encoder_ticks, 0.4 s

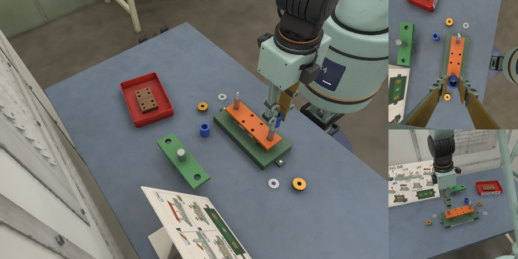R joints -11 26 140 0 14 -78, 501 96 176, 0 0 -100, -100 1 0, 31. Torso joints 220. Base. Camera 929 376 790, -31 -50 -81, -81 59 -6
1917,2345,3644,2051,2203,1157,31,220,0,0,2048

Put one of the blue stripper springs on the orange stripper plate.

1918,2386,3652,2052,2155,1155,23,220,0,0,2048
